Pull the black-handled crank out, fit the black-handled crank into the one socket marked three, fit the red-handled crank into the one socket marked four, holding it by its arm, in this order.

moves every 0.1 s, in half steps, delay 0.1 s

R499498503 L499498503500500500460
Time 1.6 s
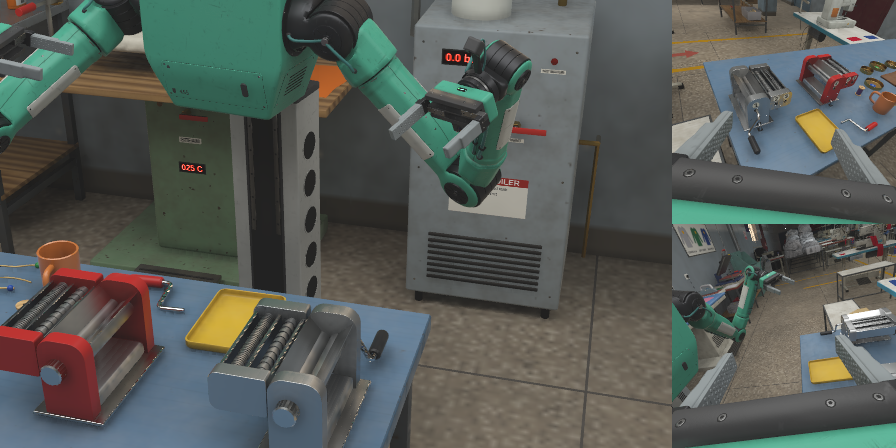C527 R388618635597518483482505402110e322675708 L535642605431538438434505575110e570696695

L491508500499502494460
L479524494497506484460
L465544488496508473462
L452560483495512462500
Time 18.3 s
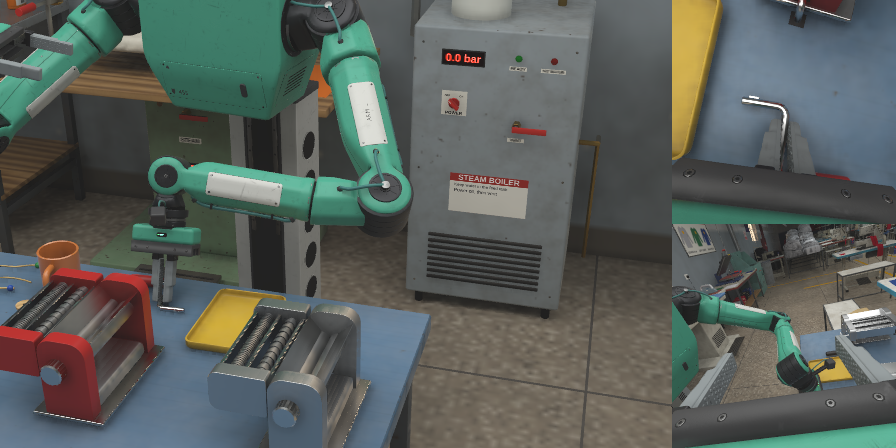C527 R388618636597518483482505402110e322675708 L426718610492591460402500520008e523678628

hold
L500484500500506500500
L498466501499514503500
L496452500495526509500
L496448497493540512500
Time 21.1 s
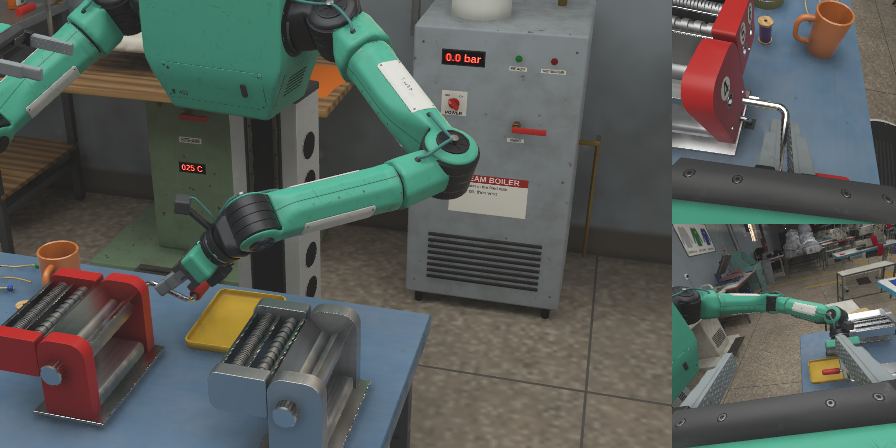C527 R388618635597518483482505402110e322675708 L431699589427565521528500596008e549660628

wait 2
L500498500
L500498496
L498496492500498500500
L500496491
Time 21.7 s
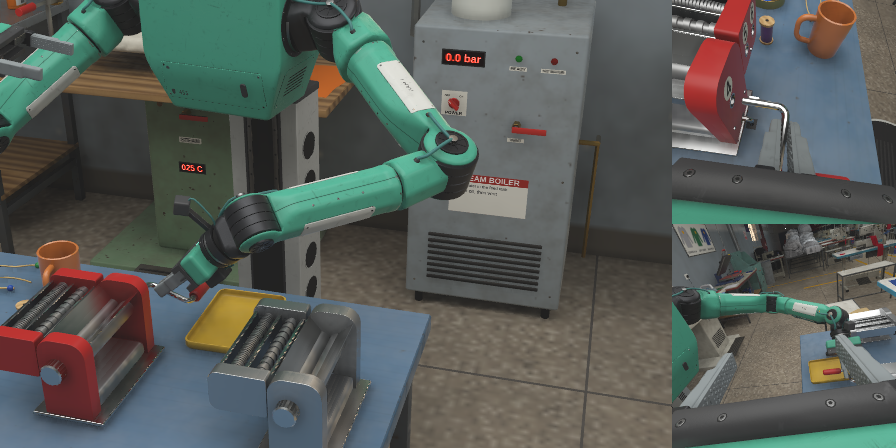C527 R388618635597518483482505402110e322675708 L431699588427565521528500596008e549660628

L500498491
L498498492
L496498493
L496496493
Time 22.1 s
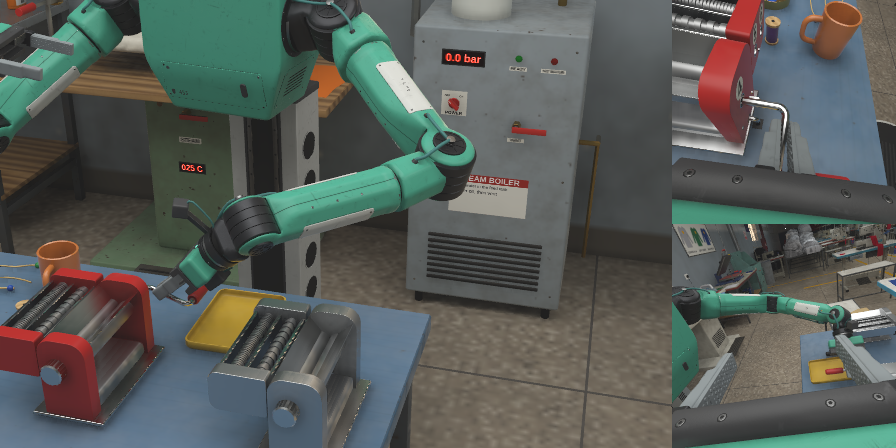C527 R388618635597518483482505402110e322675708 L431699586427565520527500596008e548660627

L496496493
L497496490500498500500
L496496487
L494494483
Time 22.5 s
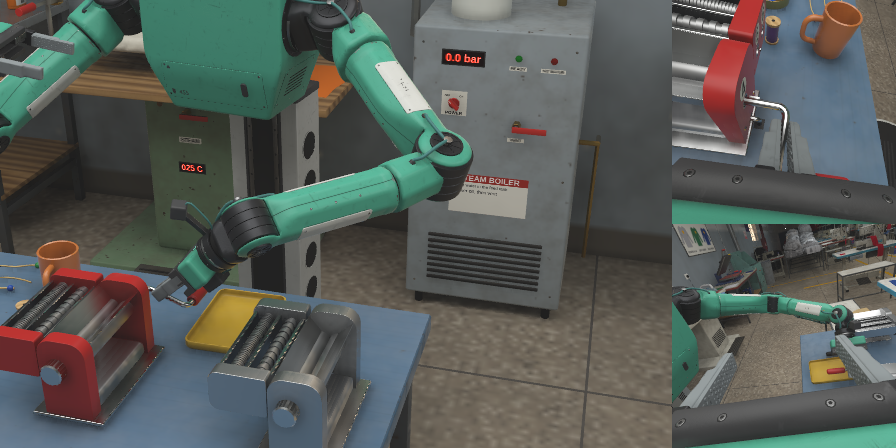C527 R388618636597518483482505402110e322675708 L431699585428566522528499596008e546660627

L498498501500498500500
L498496501498496501500
hold
hold
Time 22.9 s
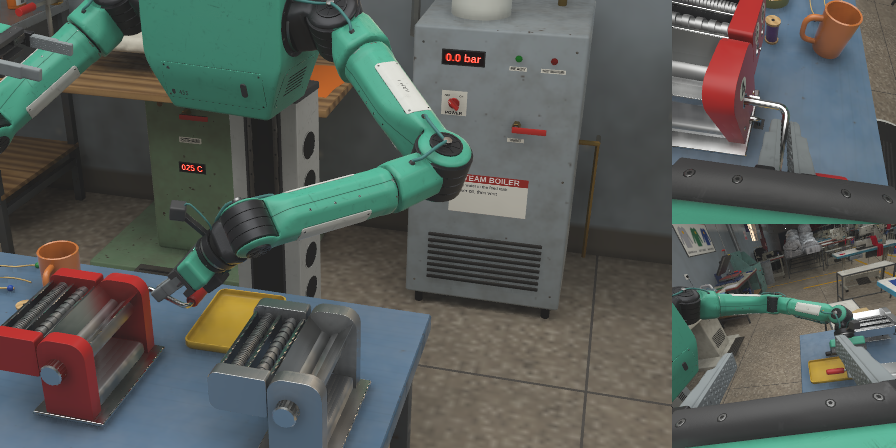C527 R388618635597518483482505402110e322675708 L430699585428566522528499596008e546660627

L499494498
hold
L499494498498498501500
L501492502498496501500
L502492504
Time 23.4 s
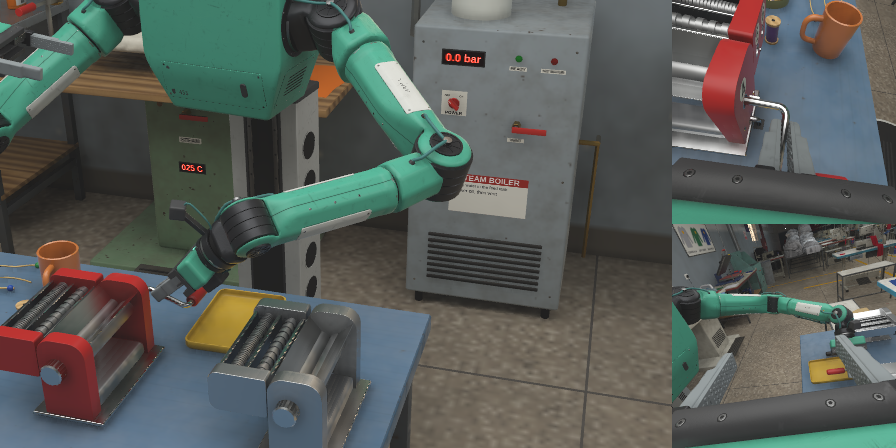C527 R388618636597518483482505402110e322675708 L430699585428566522528499596008e546660627

L502494504
L500496500
L498498496
L496498493
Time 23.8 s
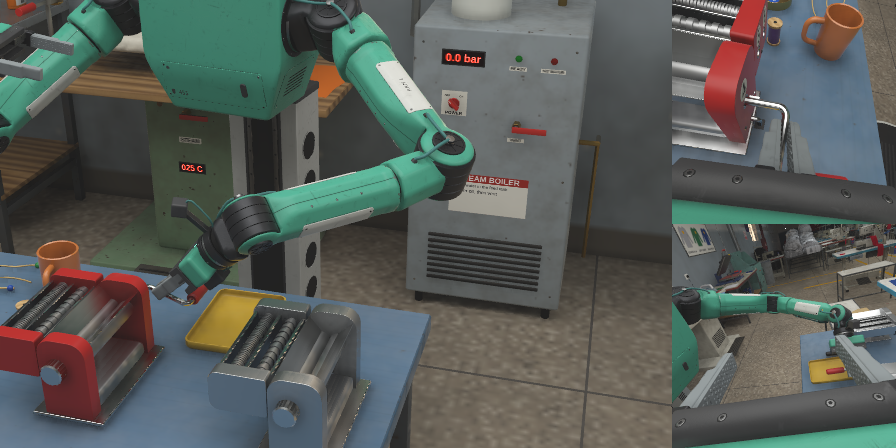C527 R388618635597518483482505402110e322675708 L431698585427566520526499596008e547660627

L497496488
L495496485
L494494483
L500496500498498501500
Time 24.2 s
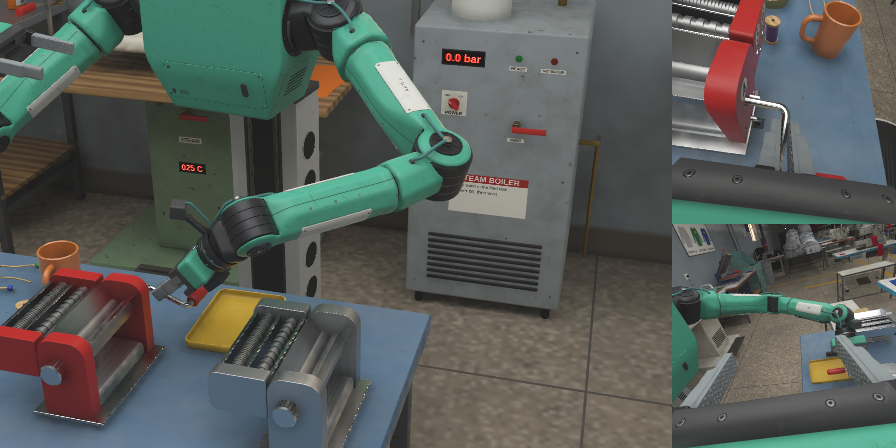C527 R388618636597518483482505402110e322675708 L431699585428566523529498596008e546660626

R498500501
L500496500498496501500
hold
L499494498
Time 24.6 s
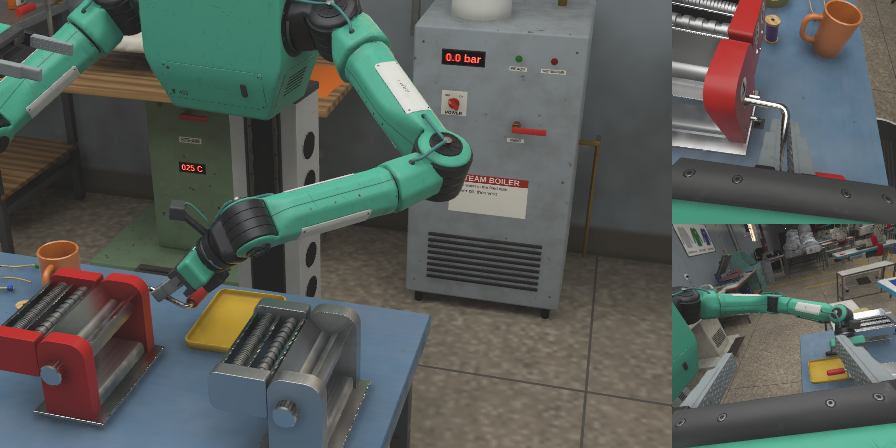C527 R388618635597518483482505402110e322675708 L431699585428566522528499596008e546660627

L499494498
L500492500501498502500
L502492504504500500500
R499498503 L502494508507502496500
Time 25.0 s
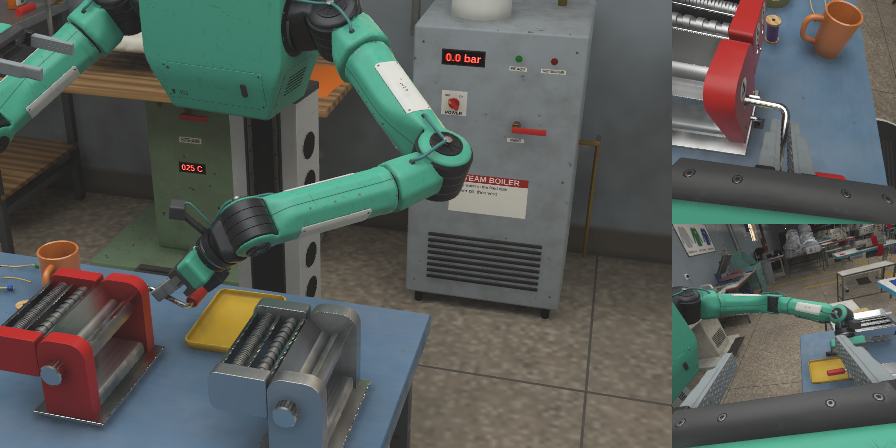C527 R388618636597518483482505402110e322675708 L431699585428566522528498596008e546660627

R499498503 L503496510509504496500
L504496509509504496500
hold
hold
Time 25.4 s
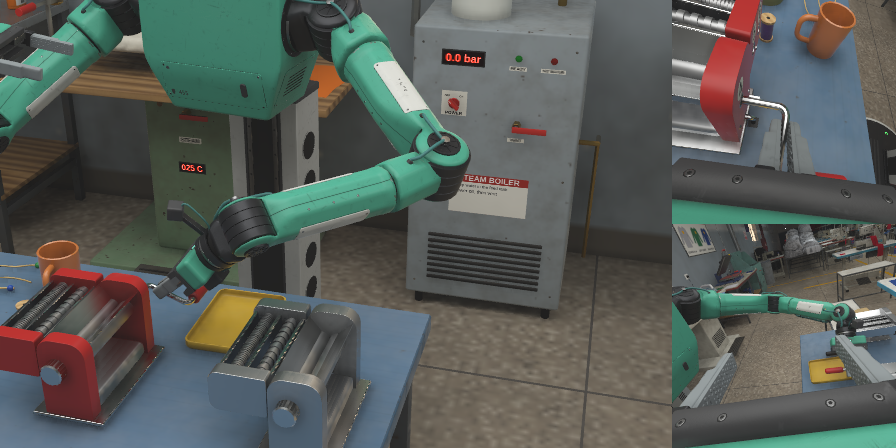C527 R388618635597518483482505402110e322675708 L431698586430566528530491595008e545659626

hold
L499498503
L497500504498498501500
L496502502497498499500
L499502498497498499500
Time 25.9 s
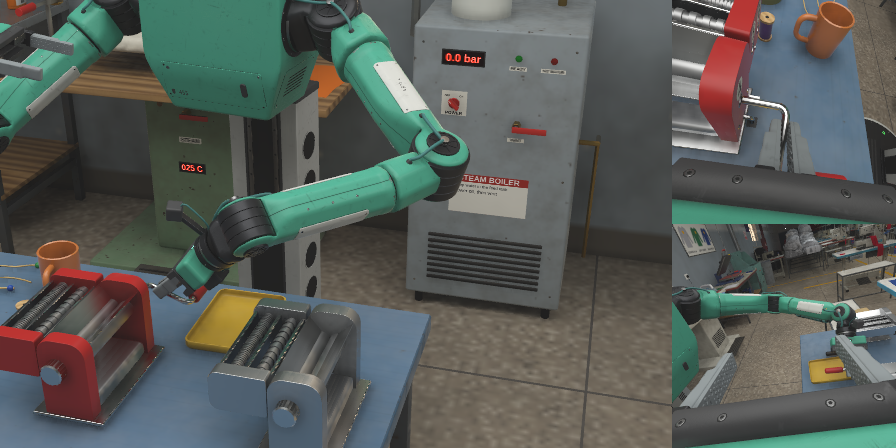C527 R388618635597518483482505402110e322675708 L431699587430566527529491595008e545660626

L498498496
L497498495
L497498495
L499498494
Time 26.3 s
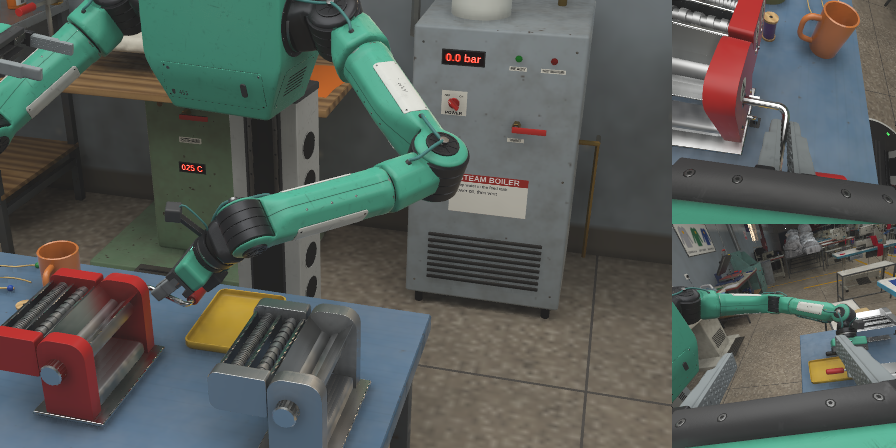C527 R388618635597518483482505402110e322675708 L430699585430567526528492596008e544660626

L496496493
L496496491
L496496491
L496496493
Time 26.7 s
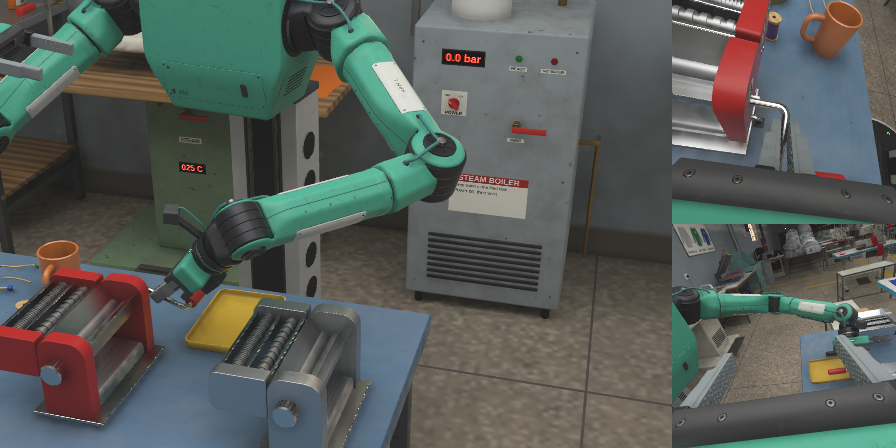C527 R388618636597518483482505402110e322675708 L430699584431567526529492595008e543660625

L496496493
L496496491
L497496488
L496496491
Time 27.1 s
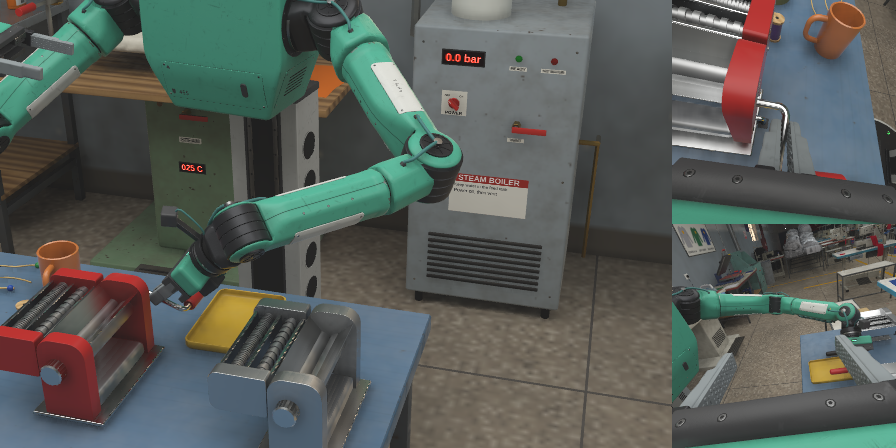C527 R388618636597518483482505402110e322675708 L430699582431567527529492595008e541660624

hold
hold
L497496499498498501513
L500494500
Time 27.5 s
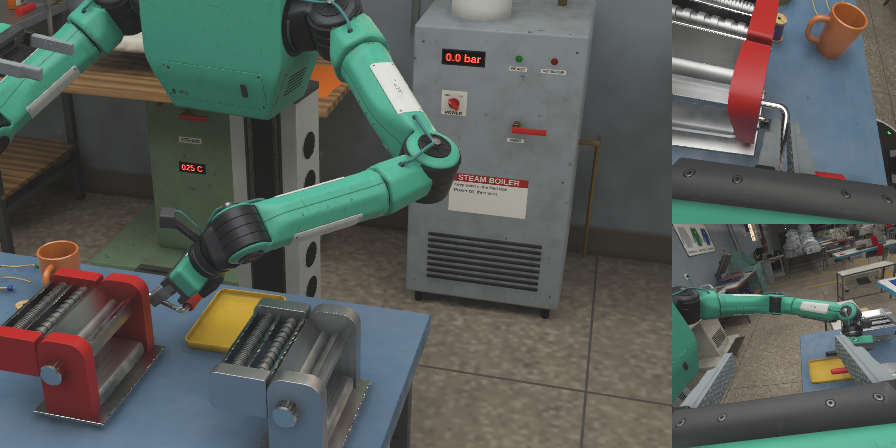C527 R388618636597518483482505402110e322675708 L429699581431567527529492595008e541660624

L514486502
L528472502
L533456513
L533444526
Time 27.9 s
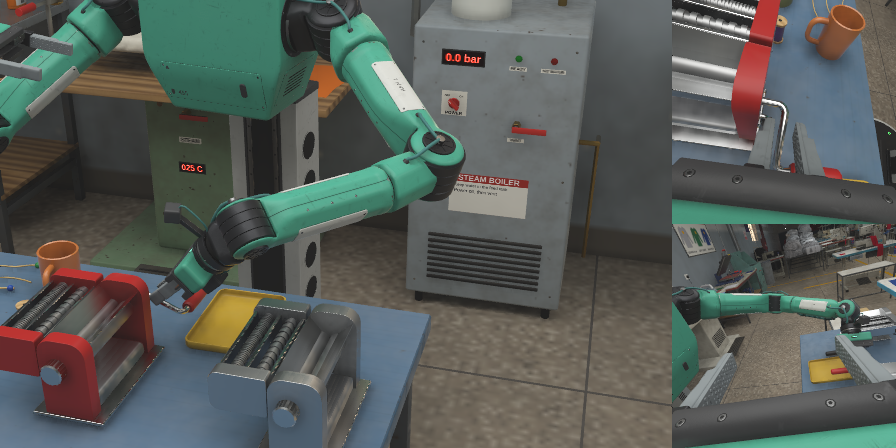C527 R388618635597518483482505402110e322675708 L432696581430567526528493596021e544658625

L530442534
L524444535
L519456529
L512468521
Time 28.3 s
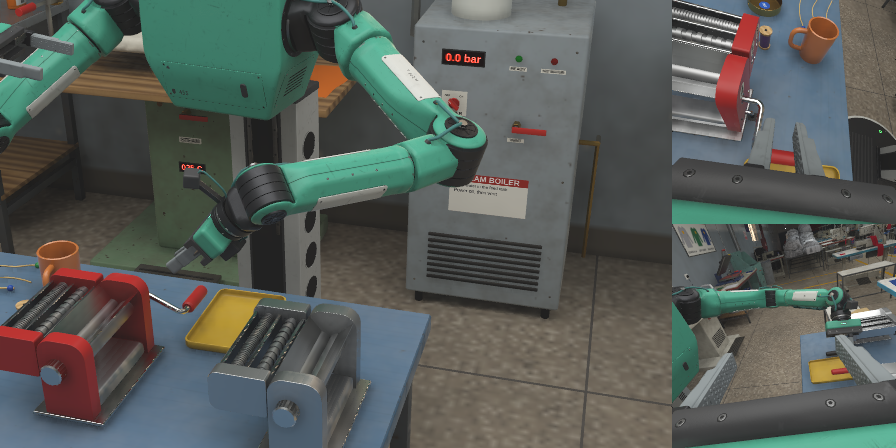C527 R388618636597518483482505402110e322675708 L439684587430567525528493596021e553653627

L506482513
hold
hold
hold
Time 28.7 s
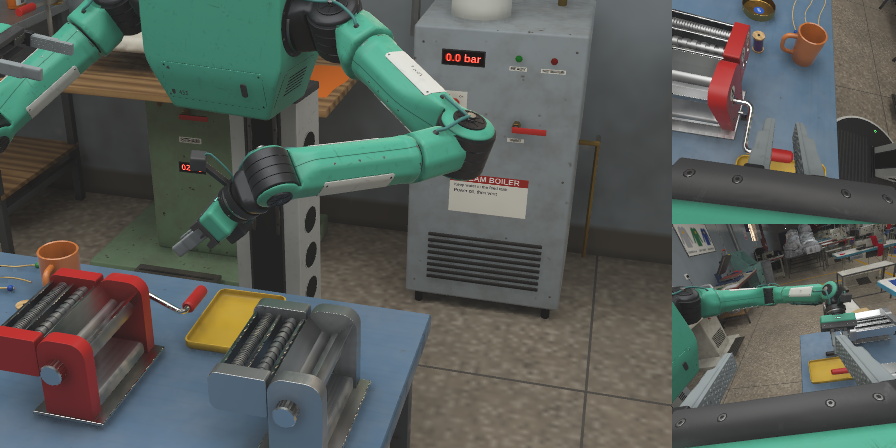C527 R388618635597518483482505402110e322675708 L441680590430567526528493596021e555651628

hold
hold
hold
hold
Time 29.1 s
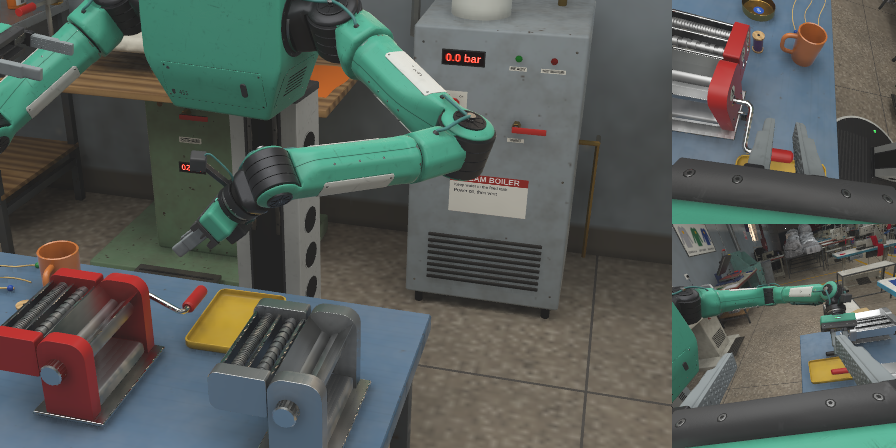C527 R388618635597518483482505402110e322675708 L441680590430567526528493596021e555651628

hold
hold
hold
hold
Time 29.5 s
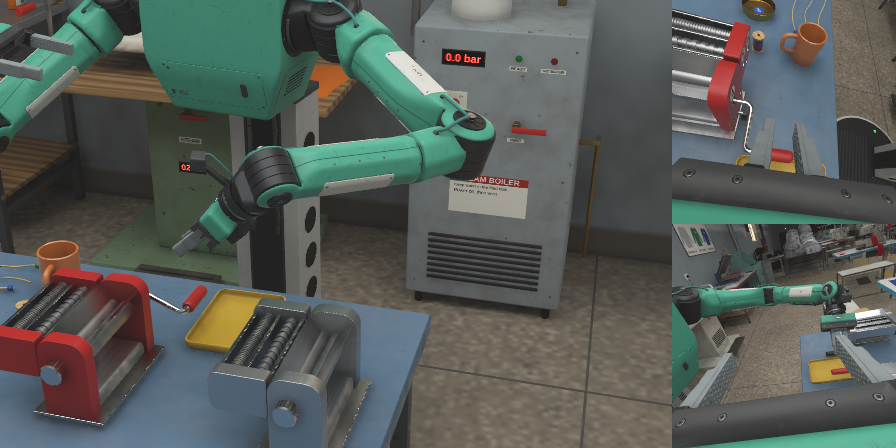C527 R388618635597518483482505402110e322675708 L441680590430567526528493596021e555651628

done
